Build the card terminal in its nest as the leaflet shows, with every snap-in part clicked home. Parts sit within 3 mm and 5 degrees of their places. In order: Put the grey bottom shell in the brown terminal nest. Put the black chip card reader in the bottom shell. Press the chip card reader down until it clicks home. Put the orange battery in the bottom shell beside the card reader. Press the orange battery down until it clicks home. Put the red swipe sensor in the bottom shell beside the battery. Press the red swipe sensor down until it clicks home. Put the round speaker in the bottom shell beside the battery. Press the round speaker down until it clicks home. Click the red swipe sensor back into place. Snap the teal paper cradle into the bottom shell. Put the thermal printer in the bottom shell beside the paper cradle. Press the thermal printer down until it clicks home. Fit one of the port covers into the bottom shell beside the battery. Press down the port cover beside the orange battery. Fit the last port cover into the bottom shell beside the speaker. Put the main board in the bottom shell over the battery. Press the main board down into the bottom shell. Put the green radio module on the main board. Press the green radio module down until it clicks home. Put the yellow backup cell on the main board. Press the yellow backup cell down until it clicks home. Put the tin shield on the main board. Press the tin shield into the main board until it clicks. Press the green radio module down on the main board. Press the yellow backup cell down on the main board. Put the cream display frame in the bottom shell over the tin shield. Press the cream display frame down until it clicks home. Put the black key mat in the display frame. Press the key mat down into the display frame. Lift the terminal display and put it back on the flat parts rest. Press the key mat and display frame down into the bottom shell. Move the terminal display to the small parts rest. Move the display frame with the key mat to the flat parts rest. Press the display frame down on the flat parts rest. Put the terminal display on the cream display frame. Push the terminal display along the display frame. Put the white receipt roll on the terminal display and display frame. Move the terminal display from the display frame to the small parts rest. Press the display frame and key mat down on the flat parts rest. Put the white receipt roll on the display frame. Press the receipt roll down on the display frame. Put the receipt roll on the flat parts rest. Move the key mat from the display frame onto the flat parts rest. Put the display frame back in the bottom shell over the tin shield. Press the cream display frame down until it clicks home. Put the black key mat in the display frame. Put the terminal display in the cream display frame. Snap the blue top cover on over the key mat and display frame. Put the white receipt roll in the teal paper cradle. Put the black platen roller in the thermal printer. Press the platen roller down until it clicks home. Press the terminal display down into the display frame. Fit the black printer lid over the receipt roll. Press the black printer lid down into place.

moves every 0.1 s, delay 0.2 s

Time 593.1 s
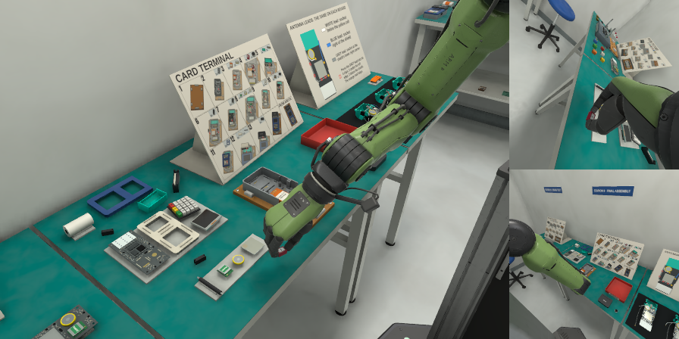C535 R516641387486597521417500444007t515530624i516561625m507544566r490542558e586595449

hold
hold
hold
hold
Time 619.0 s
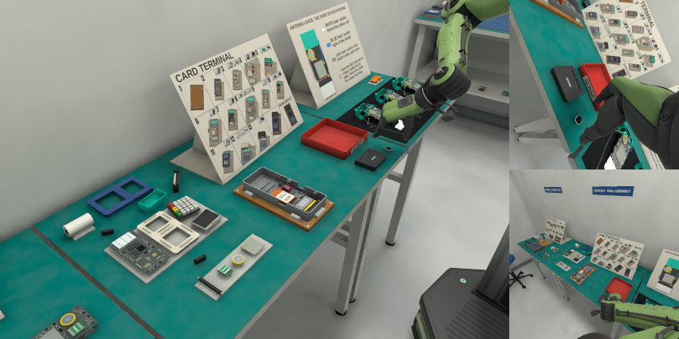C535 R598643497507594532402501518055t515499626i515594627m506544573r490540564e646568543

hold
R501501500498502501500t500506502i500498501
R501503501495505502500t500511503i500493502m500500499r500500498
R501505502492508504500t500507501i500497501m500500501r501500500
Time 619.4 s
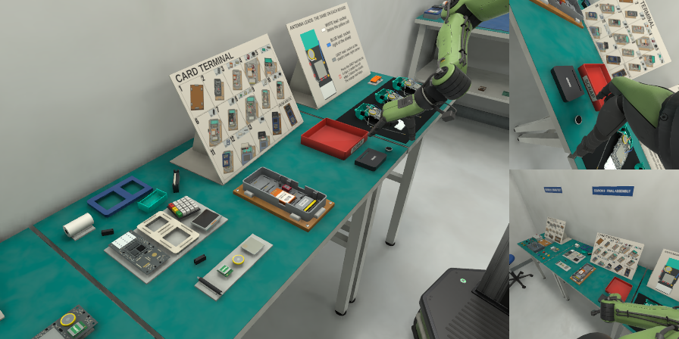C535 R598643497507594532402501518071t515488623i515604624m506544574r490540566e646568543

R501506502490510505500t500510500i500492500m500500501r500500501
R501506502489511505500t500508497i500491498r500500501
R501505503489512505500t500509493i500491495
R501505503489512505500t500510486i500490486
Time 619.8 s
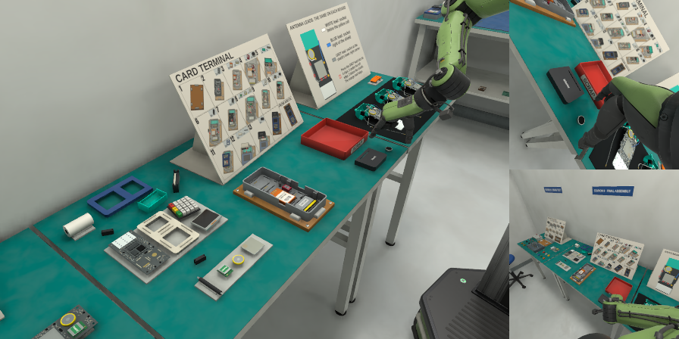C535 R598644497505597522404499528056t515499625i515597626m506544574r490540566e645565544

R501505502489511504500t501510485i501489484
R502505502491509503500t501512489i501490488
R501503501494507502500t501511494i501490495
R501501501497504501500t499500500i500500501m500500499
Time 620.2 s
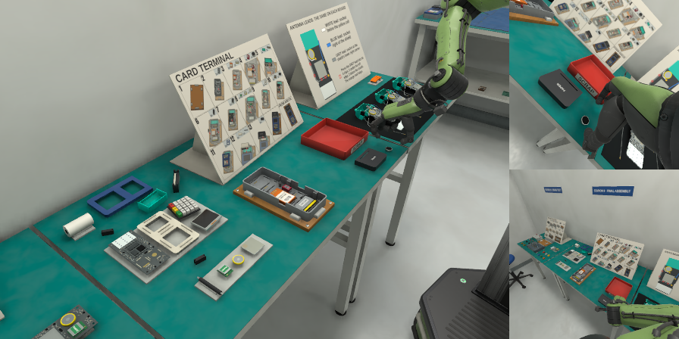C535 R598646497501600505410498544034t516513612i515580612m506544575r490540566e644561546

R500500500t500502499i500498499m500500497r500500497
Ri500496500m499500500r499500500
Rt501503499i501495499m500500501r500500501
Rt500503500
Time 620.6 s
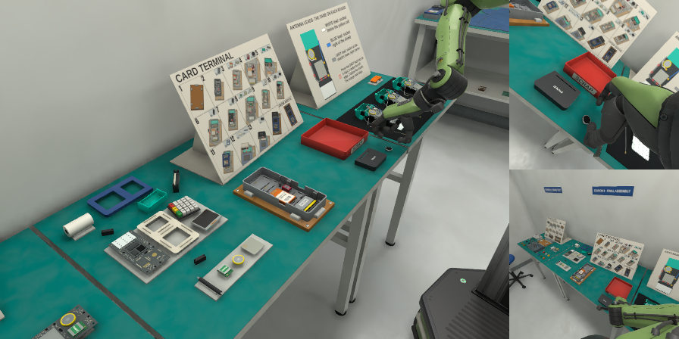C535 R598647497499600500413499550024t516520607i516574608m506544573r490540565e644560546

Rt500502500i500498499r501500500
Rt500499500i499500500
R501501499t500499500i500499500
Rt500501500i500501500
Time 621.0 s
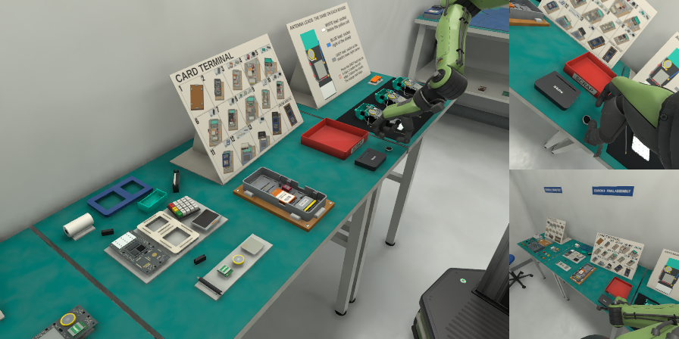C535 R598647497499600500413499550017t516524606i517569607m506544574r490540566e644560546

hold
hold
R500501500
R500506500e500505500
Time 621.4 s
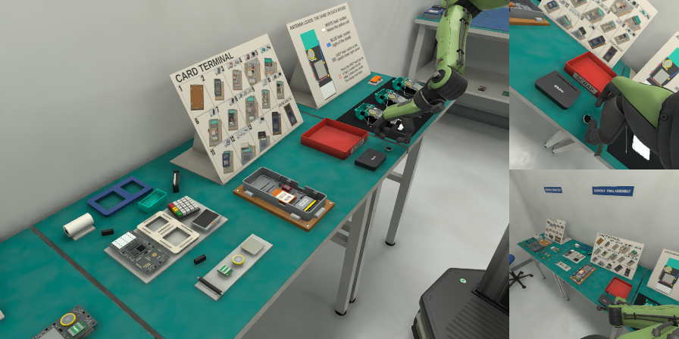C535 R598647497499600500413499550017t516524606i517570607m506544574r491540566e645561546

R500513500e500512500
R500517500e500516500
R501514500e500513500
hold
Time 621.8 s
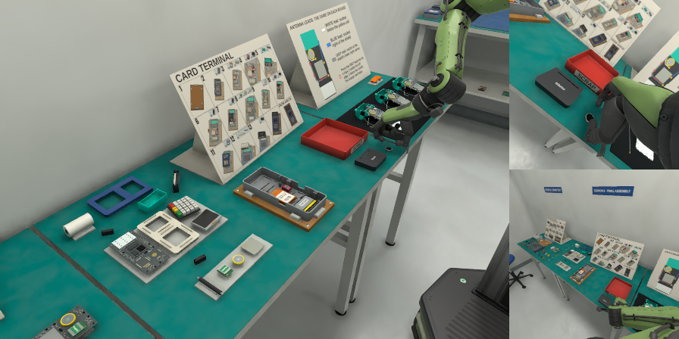C535 R598651497499600500413499550017t516525606i517570607m506544574r491540566e645563546

hold
hold
hold
hold
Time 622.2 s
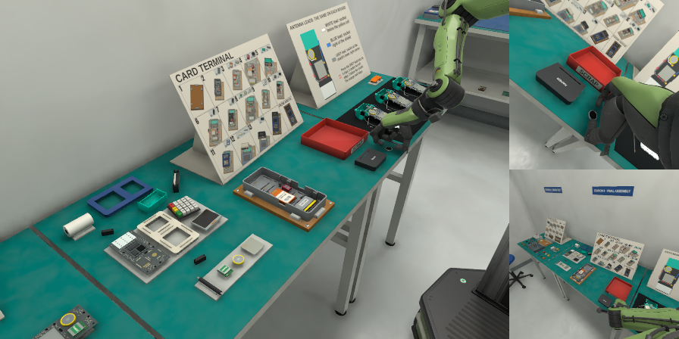C535 R598653497499600500413499550017t516525606i517570607m506544574r491540566e645567546

hold
R500501500
R500502500
R500503500
R500504500e499504500
R500505499
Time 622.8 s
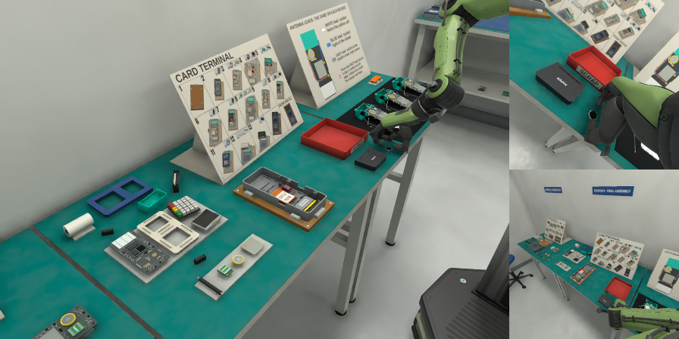C535 R598654497499600500413499550017t516525606i517570607m506544574r491540566e645567546

R500505499
R500504500e499503500
R501504500
R501504500
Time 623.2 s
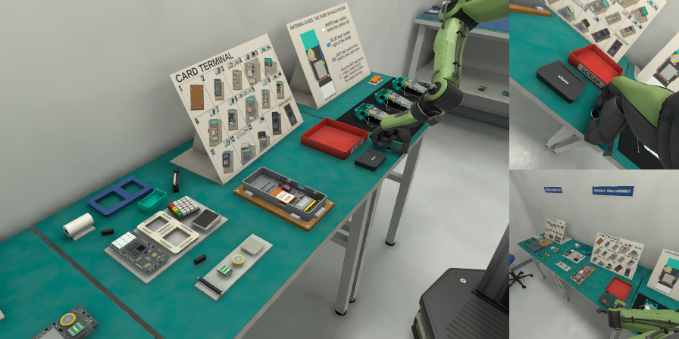C535 R598656497499600500413500550017t516525606i517570607m506544574r491540566e646569546

R499500500
Rt501499501i500499501
Rt501499501i500499502
Ri500500501
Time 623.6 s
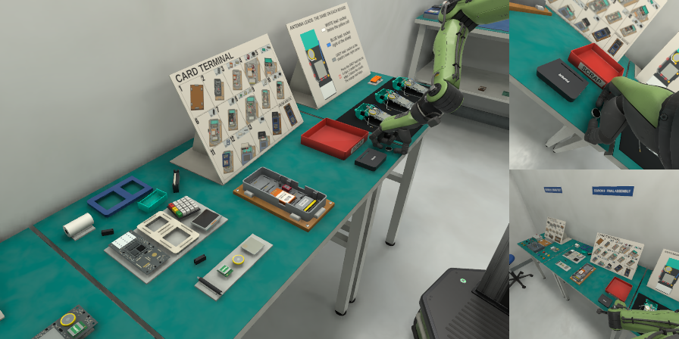C535 R598656497499600500413499550016t516525606i517570607m506544574r491540566e645570546

hold
Rt500505500i500495500
hold
hold
Ri500495500
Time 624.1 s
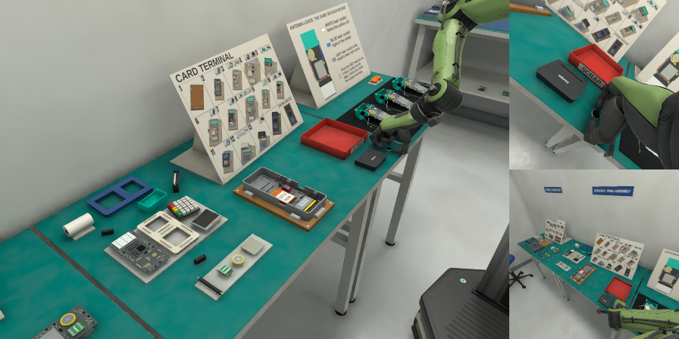C535 R598656497499600500413499550015t517525607i517568608m506544574r491540566e645570546

hold
Rt500502500i500495500
Rt500499500i500499500
Rt500501499i500498499m500500499r499500499
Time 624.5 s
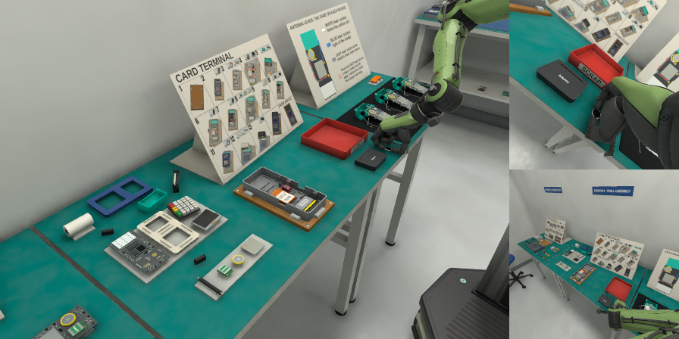C535 R598656497499600500413499550008t517529606i518562607m506544574r491540566e645570546

Rt501503499i501497499m500500497r500500497
Rt501504499r500500497
Ri500496499m500500497r500500497
R500499500t500503499i500496499m500500497r500500497
R500494500m500500497r500500497e501493500
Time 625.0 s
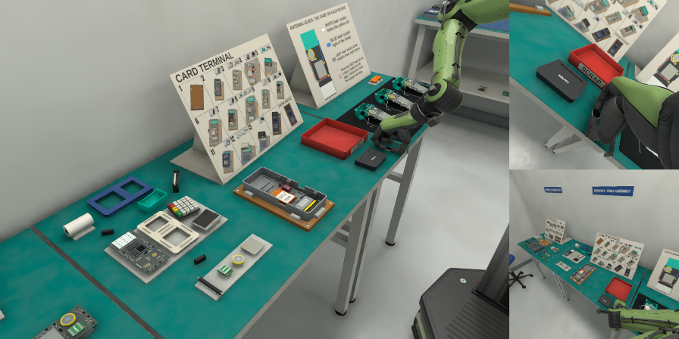C535 R598656497499600500413499550007t518530606i518561607m506544572r490540563e645570546

R500485500m500500497r500500497e501485500
R500477500e499477500
R500474500i501495498m500500497r500501499e497473501
R500475500e499475500
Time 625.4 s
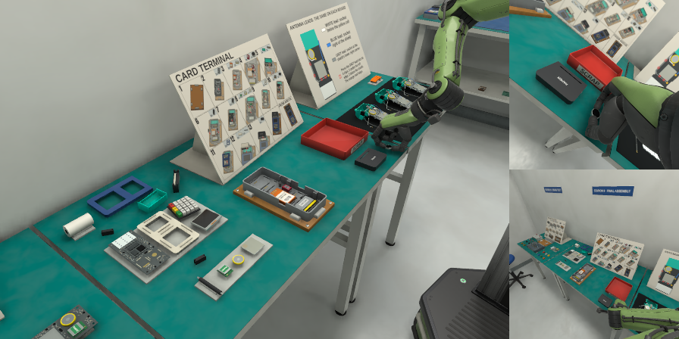C535 R598654497499600500413499550006t518531606i518561608m507544568r490540559e645567546

R500481500e504482499
R500490500m500501499r500501499
R500497500
hold
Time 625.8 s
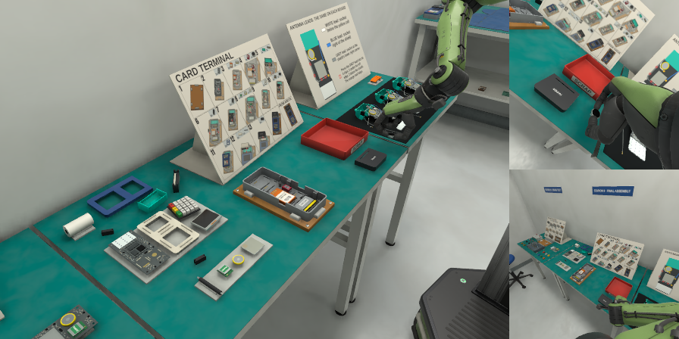C535 R598644497499600500413499550006t518531606i518561608m507544565r490541558e645557546

hold
hold
B501500500
B507500500
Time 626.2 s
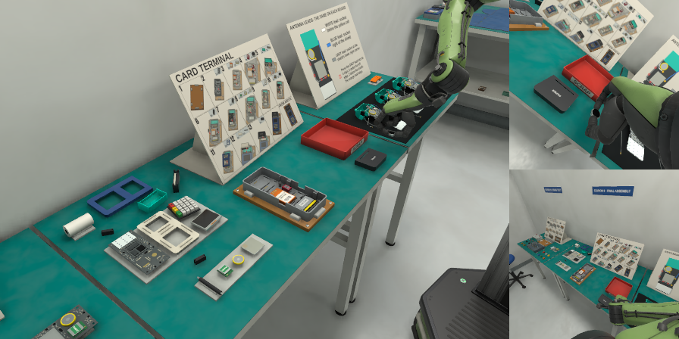C535 R598643497499600500413499550007t518531606i518561608m507545564r490542557e645556546

B517500500
B528500500
B539500500
B548500499
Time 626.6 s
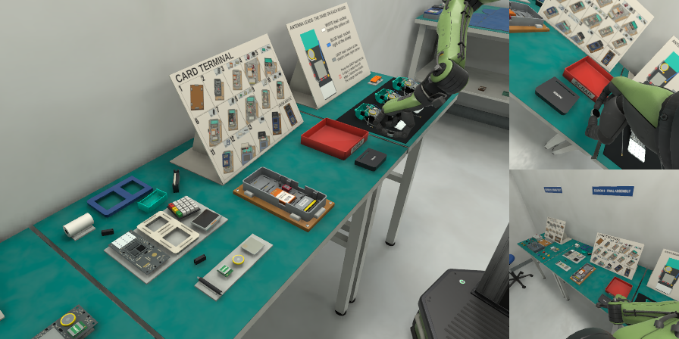C535 R596643496498600499413499550007t518531606i518561608m507545564r490542557e642556544

B556500499
B562500499
B566500500
B570500499
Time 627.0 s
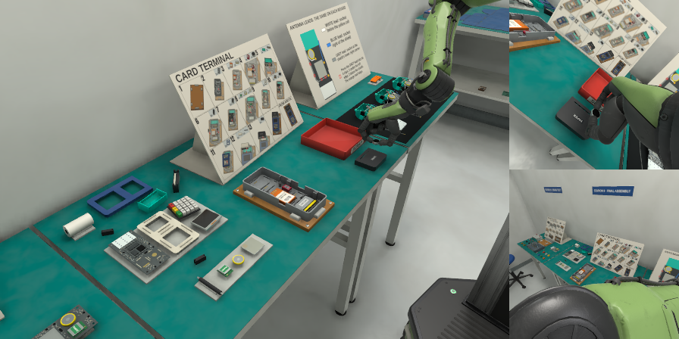C535 R582643483499600500413499550007t518531606i518561608m507545564r490542557e628556532

B571500499
B571500499
B567500500
B563500500
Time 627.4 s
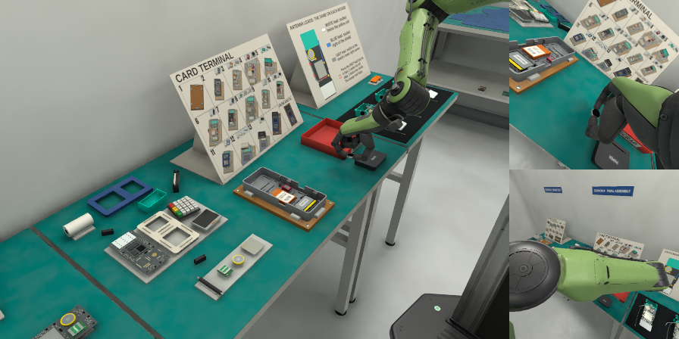C535 R560643465499600500414499550007t518531606i518561608m507545564r490542557e607556513

B557500500
B549500499
B541500499
B531500500
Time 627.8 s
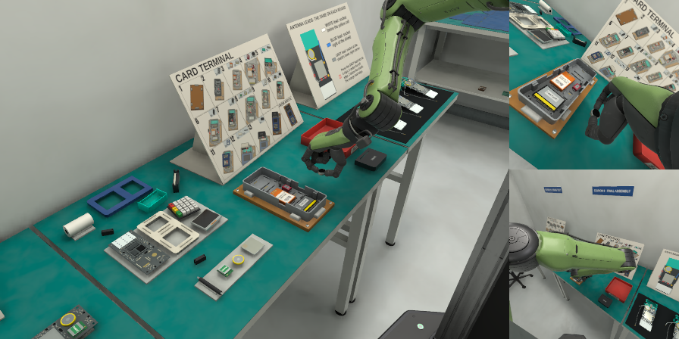C535 R540643447499600500414499550007t518531606i518561608m507545564r490542557e587556496

B520500500
B509500500
hold
hold
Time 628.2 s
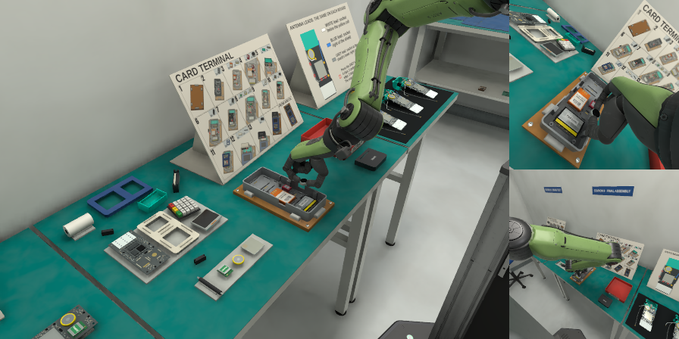C535 R529643438499600500414499550007t518531606i518561608m507545564r490542557e577556487

hold
Rt499502499i501495497
hold
hold
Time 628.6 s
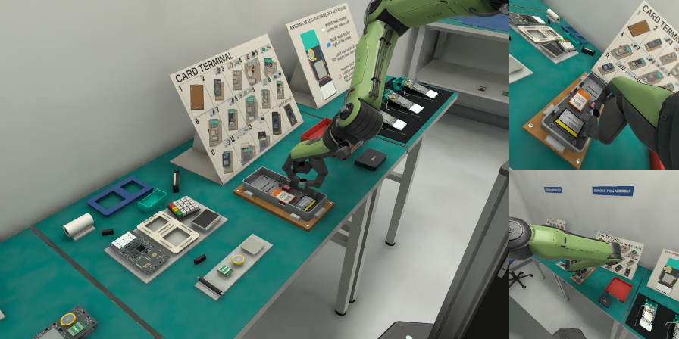C535 R529643439499600500414499550007t518531606i518561608m507545564r490542557e576556487

hold
R497506502500504500500
R494514504500508500500
R495519503499510500500
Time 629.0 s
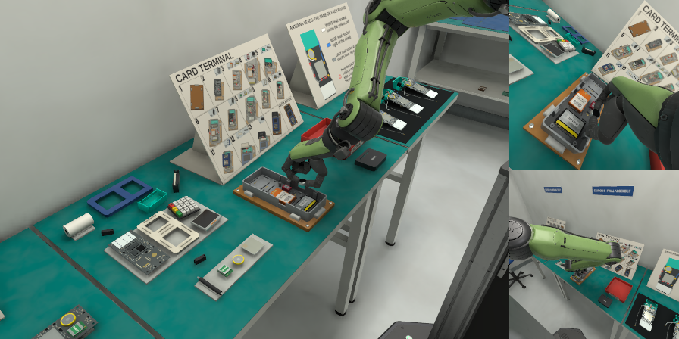C535 R529643438499600500414499550007t518531607i518561608m507545564r490542557e576556487

R497518502499509499500
R498511501
R499504500500502500500
hold
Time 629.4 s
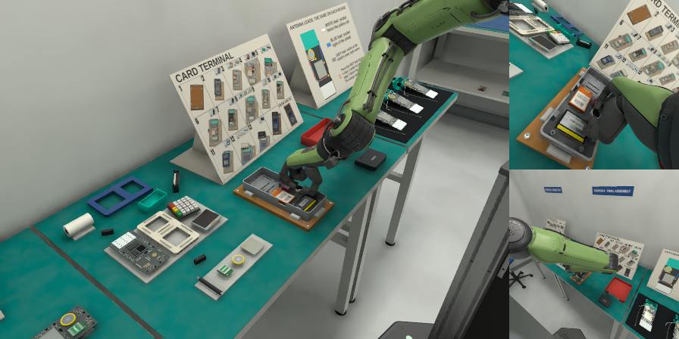C535 R527650440499600499420500560007t518531607i518561608m507545564r490542557e583567483

hold
R500499500
R500496500e500496500
R500491500e500491500
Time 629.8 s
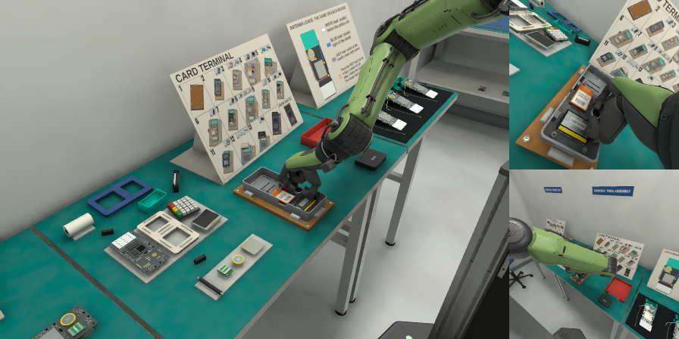C535 R527651440499600499421500562007t517531607i518561608m507545564r490542557e584568482

R500490500e500490500
R500494500
hold
hold
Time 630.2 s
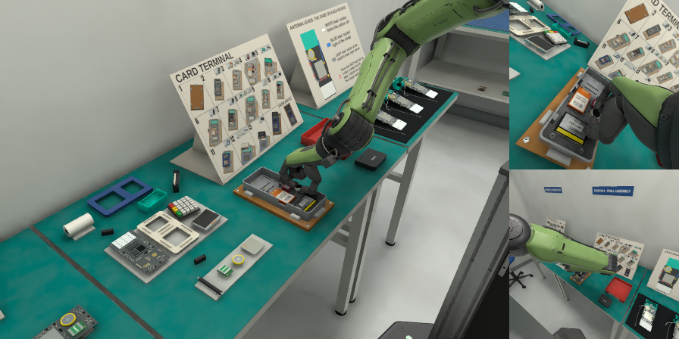C535 R527648440499600499421500562007t517531607i518561608m507545564r490542557e583565483

R499501500
hold
R499501499
hold
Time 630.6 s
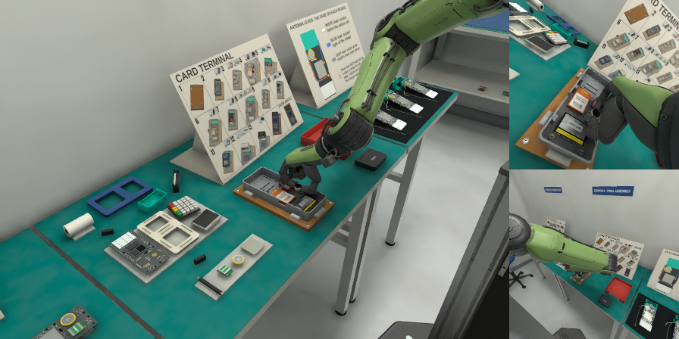C535 R527648440499600499421500562007t517531607i518561608m507545564r490542557e583565483

hold
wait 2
R500501500
R500502500
R500503500
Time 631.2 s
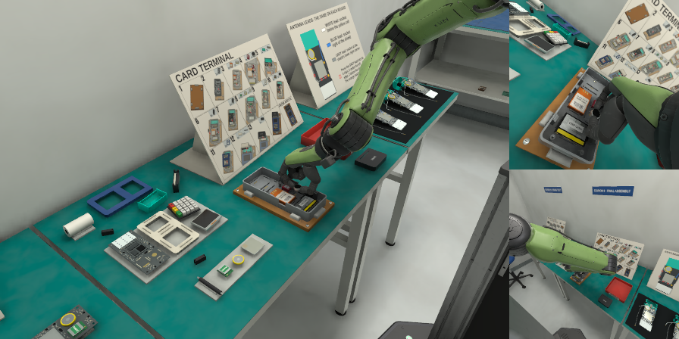C535 R526648439499600499421500562007t517531607i518561608m507545564r490542557e583566482

R500503500e500504500
R501504499
R501504499e500504501
R500503500
